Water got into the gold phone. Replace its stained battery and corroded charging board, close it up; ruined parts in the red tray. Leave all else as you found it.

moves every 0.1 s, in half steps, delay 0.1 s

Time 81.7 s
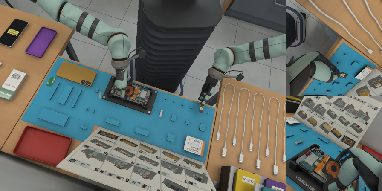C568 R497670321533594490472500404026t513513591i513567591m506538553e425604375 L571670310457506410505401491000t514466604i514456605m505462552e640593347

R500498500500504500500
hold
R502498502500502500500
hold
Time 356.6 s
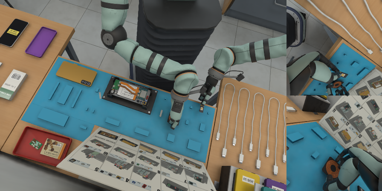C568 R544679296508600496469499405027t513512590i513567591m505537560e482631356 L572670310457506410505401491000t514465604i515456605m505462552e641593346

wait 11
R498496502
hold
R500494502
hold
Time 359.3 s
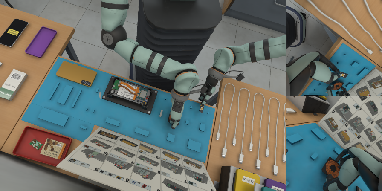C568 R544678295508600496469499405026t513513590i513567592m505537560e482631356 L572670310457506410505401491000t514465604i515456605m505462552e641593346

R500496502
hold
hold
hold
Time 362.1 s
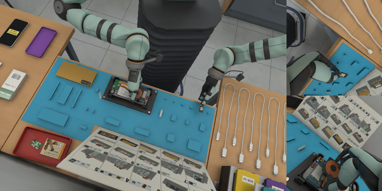C568 R502665317516598491469496405026t513513590i513567592m505537560e437624382 L572670310457506410505401491000t514465604i515456605m505462552e641593346

R468508520
R477512515
R486512509t500501500
R493512506
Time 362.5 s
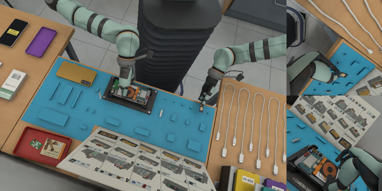C568 R497668321517598491469497405026t513513590i513566592m505537560e433621386 L572670310457506410505401491000t514465604i515456605m505462552e641593346

R498506502t500499500i500499500m500500502
R500500502500500498500t500500501
Rt500500501m500500501
R500496502t500501500
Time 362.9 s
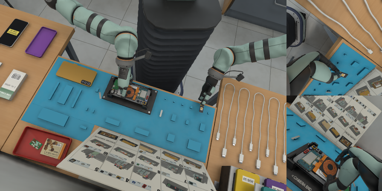C568 R496669321517598491469497405026t513513591i513566592m505537562e432621387 L572670310457506410505401491000t514465604i515456605m505462552e641593346

R500498502m500500499
R502498500502500502500t500499500i500501500
R502498500t500497500i500503500m500500501
R502500500502500502500t500495501i500504500
R502500498503500503500
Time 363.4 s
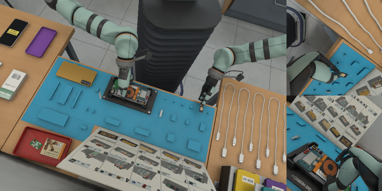C568 R496669321517598493469498405027t513512591i513567592m505536561e433621386 L572670310457506410505401491000t514465604i515456605m505462552e641593346

R502500498503502503500
hold
R500498500502500502500
R502498500503500503500
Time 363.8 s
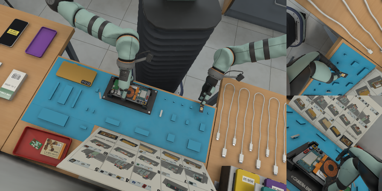C568 R496670320515599495469500405032t513509592i513570592m505537562e434622385 L572670310457506410505401491000t514465604i515456605m505462552e641593346

R502500498503500503500
R502500498502500502500
R502498500502500502500
R502498500502500502500
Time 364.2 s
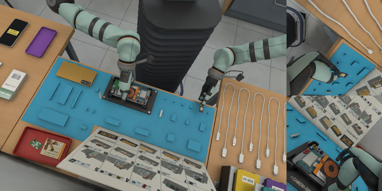C568 R497670319513599497469501405032t513509592i513570592m505537562e435622384 L572670310457506410505401491000t514465604i515456605m505462552e641593346

R500498500502500502500
R500498502
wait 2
Rt500501500
R500498500t500504500i500496500m500500499
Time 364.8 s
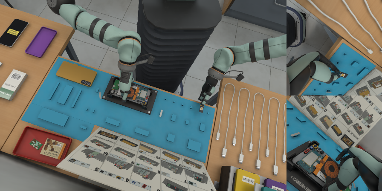C568 R497670319512599498469502405032t513509592i513570592m505537562e435623383 L572670310457506410505401491000t514465604i515456605m505462552e641593346

Rt500501499i499500500m500500501
Rt500504500i500495499m500500499
R500498502t500500499i500501500m500500501
hold
R500500500i500502500
hold
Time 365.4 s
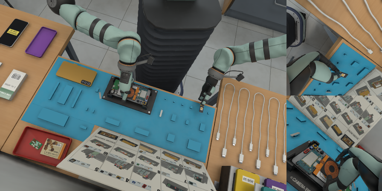C568 R497671319512599498469502405028t513511591i513568592m505536563e436623383 L572670310457506410505401491000t514465604i515456605m505462552e641593346

R500496502
hold
hold
R500500502
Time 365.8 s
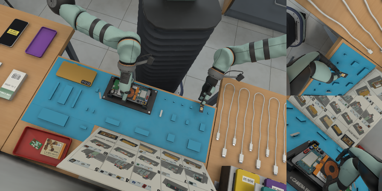C568 R497671319512599498469502405029t513511591i513568591m505537563e435623383 L572670310457506410505401491000t514465604i515456605m505462552e641593346

hold
R500500502
R500502502
hold
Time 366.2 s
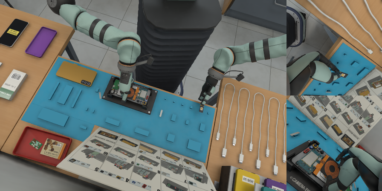C568 R497671319512599498469502405029t513511590i513568591m505537563e436623383 L572670310457506410505401491000t514465604i515456605m505462552e641593346

Rt499499500
R500502502
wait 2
R500498502
R500496502
R501496504
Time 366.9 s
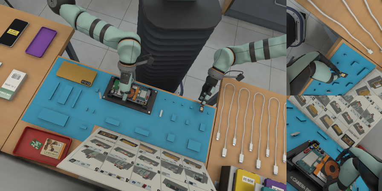C568 R497671319512599498469502405029t513511591i513568591m505537563e436623383 L572670310457506410505401491000t514465604i515456605m505462552e641593346

R501496506
R501498506
R501500504
R500502502
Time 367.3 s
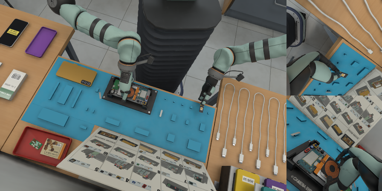C568 R497671319512599498469502405029t512510591i513568591m505537563e436623383 L572670310457506410505401491000t514465604i515456605m505462552e641593346

hold
Rt501500500
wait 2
Rt501505500i500495500
R500500500t500503500i500497500m500500499
Rm500500497
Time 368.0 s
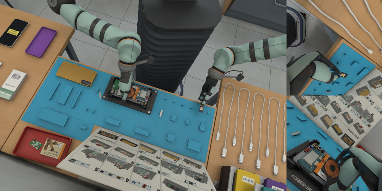C568 R497671320512599498469502405027t513511591i513566591m505537563e436623383 L572670310457506410505401491000t514465604i515456605m505462552e641593346

Rt500503500i500498500
R500500500m500500497
R500500498m500500497
hold
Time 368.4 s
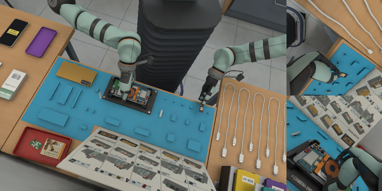C568 R497671319512599498469502405027t513512591i513566591m505537559e436623383 L572670310457506410505401491000t514465604i515456605m505462552e641593346

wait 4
Rt500503500
hold
hold
R500498500
R500496500
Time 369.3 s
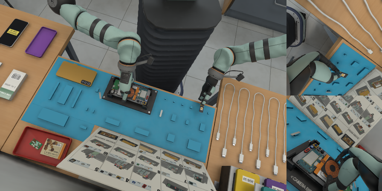C568 R497671319512599498469502405027t513512591i513566592m505537558e436623383 L572670310457506410505401491000t514465604i515456605m505462552e641593346

R500494502
R500492502
R499492504
R498494509m500500501
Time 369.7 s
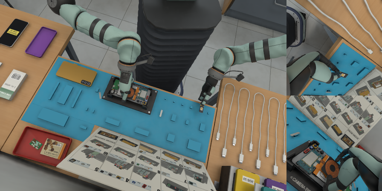C568 R497671319512599498469502405027t513512591i513566592m505537558e436623383 L572670310457506410505401491000t514465604i515456605m505462552e641593346

R496498509
R497498507
R499498504
R499500504
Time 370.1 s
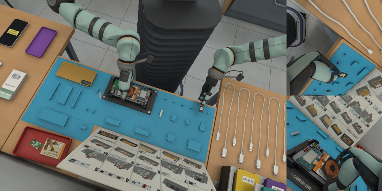C568 R496671320512599498469502405026t513512591i513566592m505537558e435622384 L572670310457506410505401491000t514465604i515456605m505462552e641593346

R500500502
hold
Rm500500504
Ri500498500m500500503
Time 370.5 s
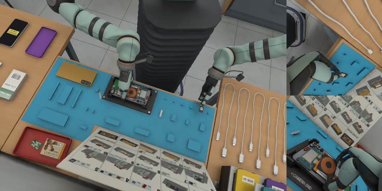C568 R496671320512599498469502405023t513515591i513564591m505536559e435623384 L572670310457506410505401491000t514465604i515456605m505462552e641593346

Rm500500501
R500496502
R500494502t500498500i500502500
R502492502500498500500t500496500i500505500m500500501
R504494501500496498500t499495500i499506500m500500502
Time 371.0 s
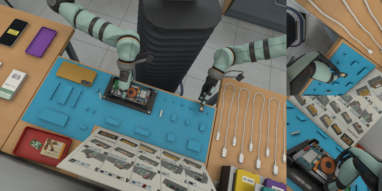C568 R496671320512599498469502405023t513514591i513564591m505536560e435622384 L572670310457506410505401491000t514465604i515456605m505462552e641593346

R506496499500496498500
R506498499498494498500t500498500
R506498501498494498500i500501500
R506498501500496500500
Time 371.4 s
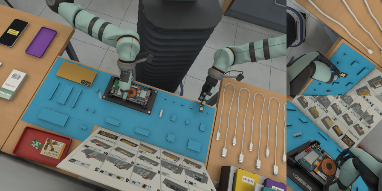C568 R497670320513599498473501404030t512510591i513569591m505536562e434622384 L572670310457506410505401491000t514465604i515456605m505462552e641593346

R506498501500494500500
R506498501500494498500
R506498501500496498500
R504498501500496498500
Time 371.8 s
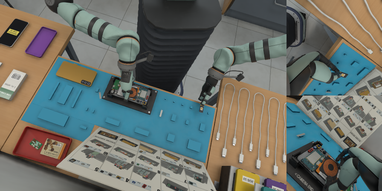C568 R498670320514599498476502403030t513510591i513569591m505536562e434621383 L572670310457506410505401491000t514465604i515456605m505462552e641593346

R504498501500494498500
R506498501498494498500
R506498499498496500500
R502496500500498500500
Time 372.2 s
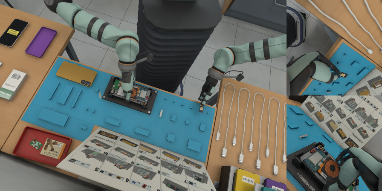C568 R499671319515599498480501402030t513510591i513569591m505536562e434621383 L572670310457506410505401491000t514465604i515456605m505462552e641593346

R500496502
hold
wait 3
R502498502
hold
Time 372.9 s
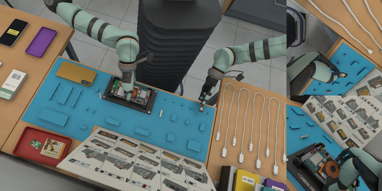C568 R500671319515599498481501402030t513510591i513569591m505536562e434621382 L572670310457506410505401491000t514465604i515456605m505462552e641593346

hold
R500498500
hold
R500498500
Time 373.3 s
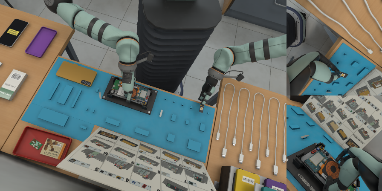C568 R500671319515599498481501402030t513510591i513569591m505536562e434621382 L572670310457506410505401491000t514465604i515456605m505462552e641593346

R500500500
hold
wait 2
Rt501505500i501495500
R501498504
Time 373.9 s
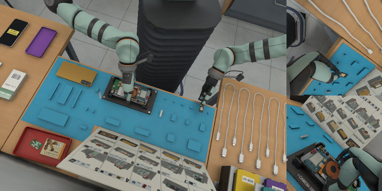C568 R500671319515599498481501402030t513510591i513569591m505536562e434621382 L572670310457506410505401491000t514465604i515456605m505462552e641593346

Rt500503500i500499500
Rt500501500i500499500m500500499
hold
Rm500500498
hold
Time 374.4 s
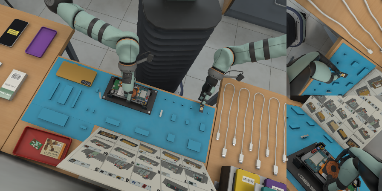C568 R500671319515599498481501402026t513512591i513567592m505537560e434621382 L572670310457506410505401491000t514465604i515456605m505462552e641593346

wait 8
R498498502500502500500
hold
R499498504498502500500
R499498504498504500500
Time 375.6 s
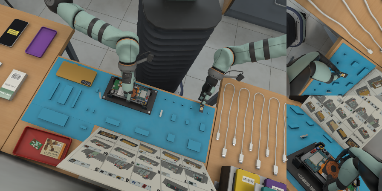C568 R499671319515599498480501402026t513512591i513566592m505537560e434621383 L572670310457506410505401491000t514465604i515456605m505462552e641593346

R497498503500504500500
hold
R499498504500502500500
R499496504500504500500
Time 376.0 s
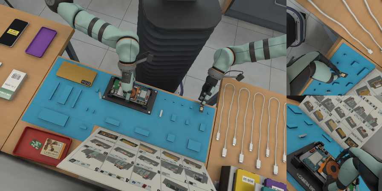C568 R499671320515599497477501403026t513512591i513566592m505537560e434621384 L572670310457506410505401491000t514465604i515456605m505462552e641593346

R498496502
R498498502498502500500
R497498503498504500500
hold
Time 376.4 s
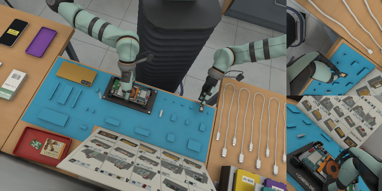C568 R498671320515599496475500403026t513513591i513566592m505537560e434622385 L572670310457506410505401491000t514465604i515456605m505462552e641593346

R498498502500502500500
R499498504500504500500
R497496505
R497496503500502500500
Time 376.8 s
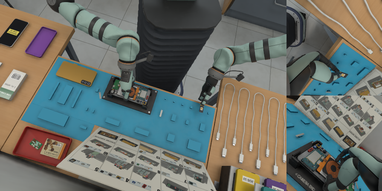C568 R498671320515599496473500404025t513513591i513565592m505537560e434622385 L572670310457506410505401491000t514465604i515456605m505462552e641593346

R498498502500504500500i500499500
R498498502
R497498503498502500500
R497498503498502500500t500501500
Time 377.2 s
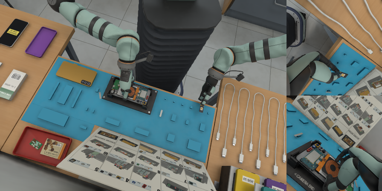C568 R497671320515599495471500404025t514513591i514565592m505537560e435623386 L572670310457506410505401491000t514465604i515456605m505462552e641593346

R498498502500502500500
R498498502500502500500
hold
hold
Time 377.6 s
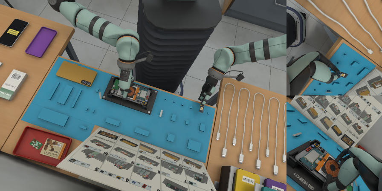C568 R497671321515599495469500405025t514513591i514565592m505537560e435623387 L572670310457506410505401491000t514465604i515456605m505462552e641593346

hold
R498498502
R497498503
R495498503
hold
R496498501
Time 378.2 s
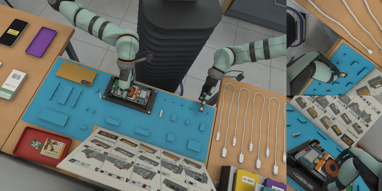C568 R496671321515599495469500405025t515513591i514564592m505537560e434623387 L572670310457506410505401491000t514465604i515456605m505462552e641593346

hold
Rt498502499
hold
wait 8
R500494502
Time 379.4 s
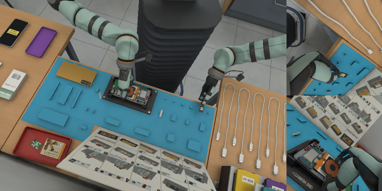C568 R496671321515599495469500405025t515512591i514564592m505537560e434623387 L572670310457506410505401491000t514465604i515456605m505462552e641593346

R502492500t498501500i500501500
R507492496t498498501i499503501m500500501
R513492493498500502500t499494502i499506502m500500502
R515494493497500505500
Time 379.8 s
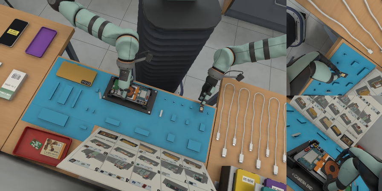C568 R497670320515599495469500405026t513512591i513566592m505536561e436624386 L571670310457506410505401491000t514465604i515456605m505462552e641593346

R517494492497500505500
R517494492499498504500
R515494493499498504500
R509496494
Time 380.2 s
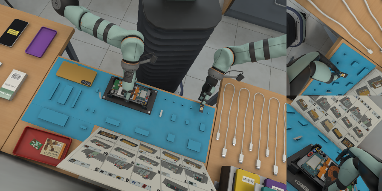C568 R500670318511599494470497405033t513508593i512570594m505536562e439626383 L572670310457506410505401491000t514465604i515456605m505462552e641593346

hold
hold
hold
R501498504
hold
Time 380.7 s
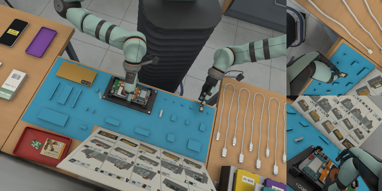C568 R501670317510599493470497405033t513508593i512570594m505536562e440627383 L572670310457506410505401491000t514465604i515456605m505462552e641593346

hold
R500500502
hold
hold
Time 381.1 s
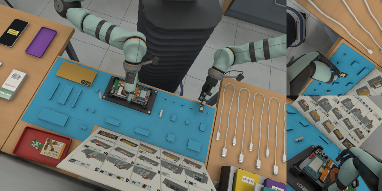C568 R501670317510599493470497405033t513508593i512570594m505536562e440627383 L572670310457506410505401491000t514465604i515456605m505462552e641593346

R500498502
hold
hold
hold
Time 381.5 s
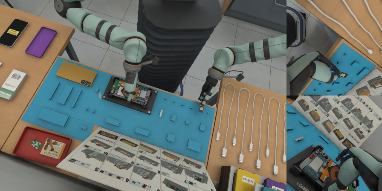C568 R501670317510599493470497405033t513508593i512570594m505536562e440627383 L572670310457506410505401491000t514465604i515456605m505462552e641593346

R498490502
R499484504500502500500
R499486504500508500500
R497490503502514502500
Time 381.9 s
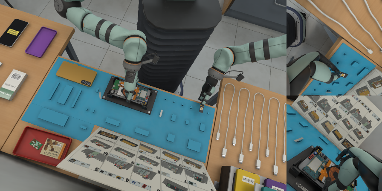C568 R501669318510599493469497405033t513508593i512570594m505536562e440627384 L572670310457506410505401491000t514465604i515456605m505462552e641593346

R495494503505520503500e523520503
R495494505505526503500
R495494505505528503500
R495494503505528503500
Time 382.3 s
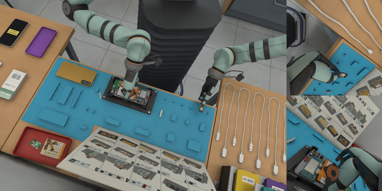C568 R499668318508600495451500413033t513508593i513570594m505537562e447633386 L572670310457506410505401491000t514465604i515456605m505462552e641593346

R493494504505530503500
R493492506505530503500e551528509
R495492505505528505500
R495494503505528505500
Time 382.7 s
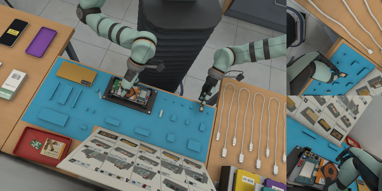C568 R498666319505600498433502426033t513508593i513570594m505537562e459640388 L572670310457506410505401491000t514465604i515456605m505462552e641593346

R495494503505528503500
R495494503505528503500
R495494503503522503500
R497496503503516503500
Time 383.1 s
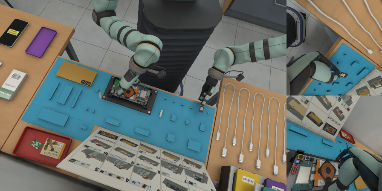C568 R496666320503600501420503441033t513508593i513570594m505537562e471644391 L572670310457506410505401491000t514465604i515456605m505462552e641593346

hold
hold
R498496502
hold
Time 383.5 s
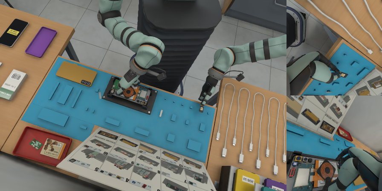C568 R496666320502600502418503443033t513508593i513570594m505537562e474644391 L572670310457506410505401491000t514465604i515456605m505462552e641593346

Ri500501500
Rt500498502i500503503
Rt501494508i500508509
Rt502488511i500514510
Rt501485508i500512507
